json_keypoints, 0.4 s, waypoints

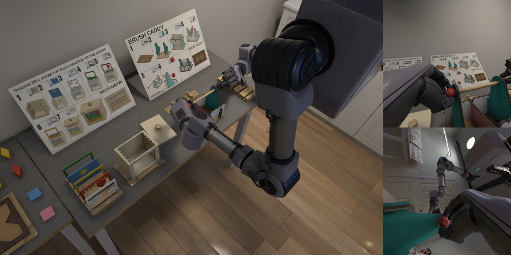R 398 -77 965, 30 93 -23, -68 38 63, 24, tips 15 26 124, 22 66 126, 5 66 125, -11 40 66, -27 38 60. L 404 109 963, 39 -62 -68, -87 0 -50, 15, tips 15 -32 124, 22 -64 125, 5 -61 125, -12 -43 56, -28 -40 51. Base. Camera -137 674 1828, 41 -46 -79, -70 -72 5
{"right": {"points": [362.2, -187.8, 991.7, 413.5, -85.0, 950.6, 383.1, -68.3, 978.5], "thumb": [15.1, 26.2, 124.1], "index": [22.1, 65.6, 125.7], "middle": [5.0, 65.9, 125.4], "ring": [-11.3, 40.5, 66.1], "little": [-27.1, 37.8, 59.6]}, "left": {"points": [357.0, 183.1, 1044.7, 388.4, 109.0, 953.9, 419.2, 109.0, 971.5], "thumb": [14.7, -32.0, 124.3], "index": [22.0, -64.4, 125.3], "middle": [5.0, -60.5, 124.8], "ring": [-11.7, -42.6, 55.7], "little": [-27.7, -40.0, 50.7]}, "base": [0.0, 0.0, 0.000]}

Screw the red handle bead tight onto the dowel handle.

{"right": {"points": [373.6, -188.6, 999.8, 406.8, -83.4, 949.0, 391.0, -70.3, 979.0], "thumb": [15.8, 32.0, 123.2], "index": [21.9, 59.3, 124.5], "middle": [5.0, 61.1, 124.4], "ring": [-11.4, 40.4, 66.2], "little": [-27.4, 38.0, 59.1]}, "left": {"points": [356.6, 183.2, 1044.5, 394.5, 109.1, 957.5, 412.4, 109.1, 967.7], "thumb": [19.8, -55.4, 115.4], "index": [20.0, -44.0, 117.4], "middle": [5.0, -57.7, 123.9], "ring": [-11.5, -41.8, 56.2], "little": [-27.3, -39.3, 51.2]}, "base": [-0.1, 0.1, 0.000]}
